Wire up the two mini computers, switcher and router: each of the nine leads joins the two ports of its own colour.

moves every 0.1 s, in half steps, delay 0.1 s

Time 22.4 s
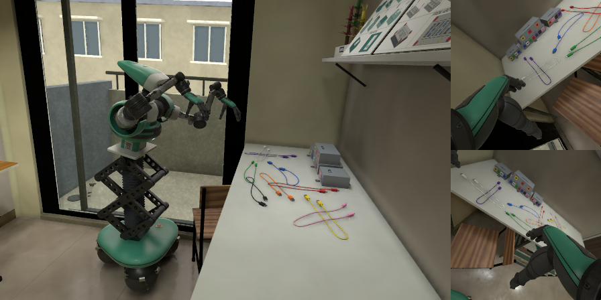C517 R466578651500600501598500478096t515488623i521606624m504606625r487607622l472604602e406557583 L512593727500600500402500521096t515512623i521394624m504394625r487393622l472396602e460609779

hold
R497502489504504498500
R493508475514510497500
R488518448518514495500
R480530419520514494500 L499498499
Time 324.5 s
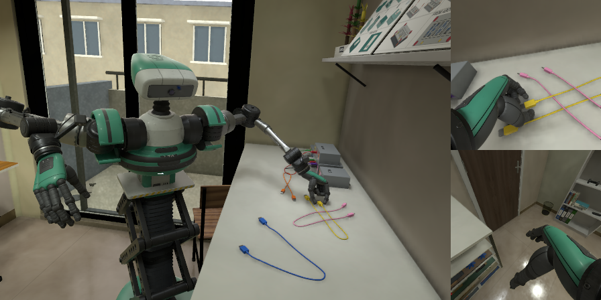C517 R417589412546588510520500402096t515488623i521606624m504606625r487607622l472604602e327552488 L607641539505590457401500488015t515474624i515431625m506457574r490460566l479461560e534569622

Lt500501501
Lt500499501i500503500
Lt500497500i500505500
L501500499t500495500i500505500
Lt500495500i500505500
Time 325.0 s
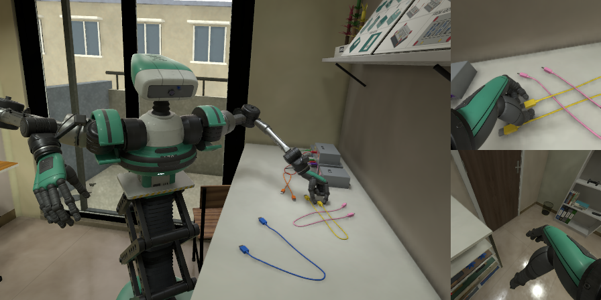C517 R417589412546588509520500402096t515488623i521606624m504606625r487607622l472604602e327553488 L607641539505590457401500488012t515473625i515434626m506457574r490460566l479461560e533569622

Lt499496500i500506500
Li500503500
Lt500495498i501505498l500500499
Lt500490497i501509497m500500497r500500497l500500498
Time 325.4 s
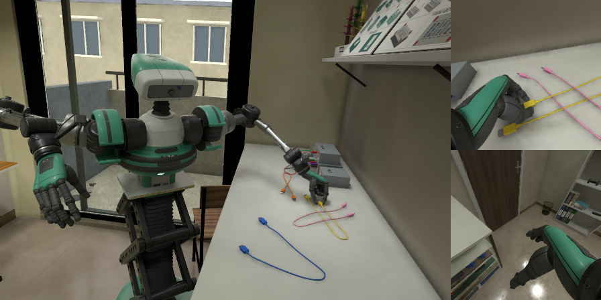C517 R417589412546588510520500402096t515488623i521606624m504606625r487607622l472604602e327553488 L607641539505590457401500488005t515468625i516440626m506457574r490460566l479461560e534569622

Lt500493498i501506498l501500497
L500500500t500495499i500504499m501500497r500500497
Lm501500497r500500497l501500497
Lm500500497
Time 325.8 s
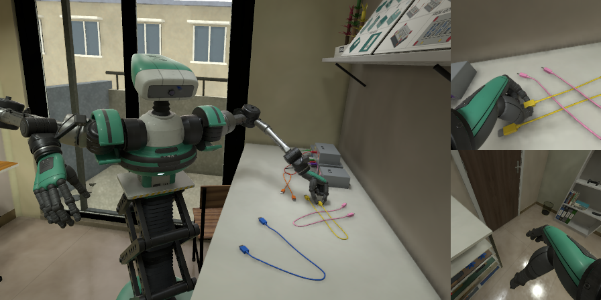C517 R417589412546588510520500402096t515488623i521606624m504606625r487607622l472604602e327553488 L607641539505590457401500488003t515467624i516441625m506457571r490460563l479461557e534569622

Li501505499m500500497r500499498l500499498
hold
hold
hold
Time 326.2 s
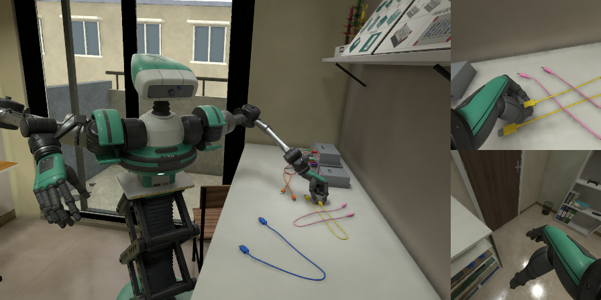C517 R417589412546588510520500402096t515488623i521606624m504606625r487607622l472604602e327553488 L607641539505590457401500488003t515466624i516441625m507457568r490459560l479460554e534569622

L500498500
L500492500
L500486497
L501484487
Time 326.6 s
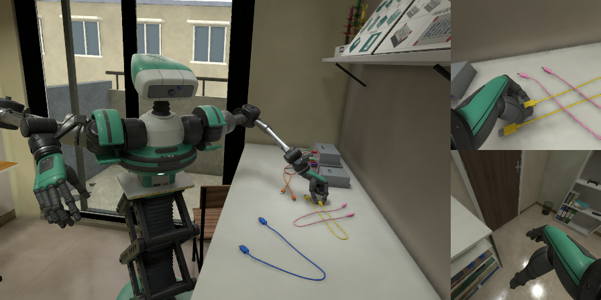C517 R417589412546588510520500402096t515488623i521606624m504606625r487607622l472604602e327553488 L607640539505590457401500488003t515466624i516441626m507457567r490459560l479460554e533569622

L505484472
L507488452
L508494439
L507498433
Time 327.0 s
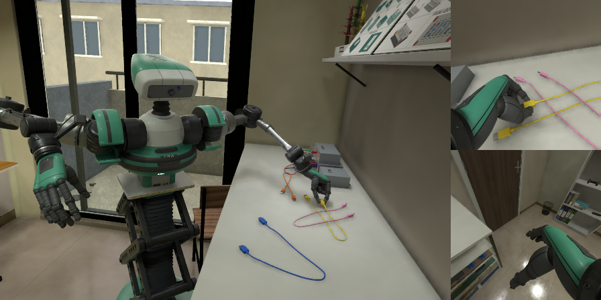C517 R417589412546588509520500402096t515488623i521606624m504606625r487607622l472604602e327553488 L608637533505590457401500488003t515466624i516441626m507457567r490459560l479460554e537569619

L507500433
L508504442t501496499
L505508453
L502510469
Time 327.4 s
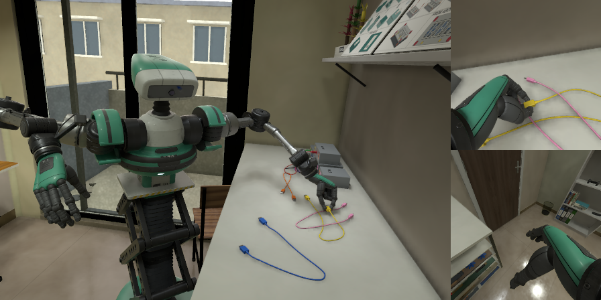C517 R417589412546588510520500402096t515488623i521606624m504606625r487607622l472604602e327553488 L610637519505590457401500488003t515467624i516441626m507457567r490459560l479460554e546572610

L501512484
L500510494
L500506500
L500502500
